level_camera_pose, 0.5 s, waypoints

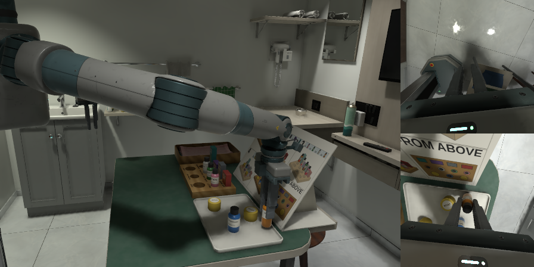R 209 461 767, 0 100 0, 23 0 -97, 29. L -539 393 1423, 0 100 0, 79 0 62, 22. Base. Camera 525, 1 28 96, 100 -2 0
R552615442500600500523500403029 L365598606500600500579500562022 B500500500

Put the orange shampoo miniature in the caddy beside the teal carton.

R539606453499600500523500403025
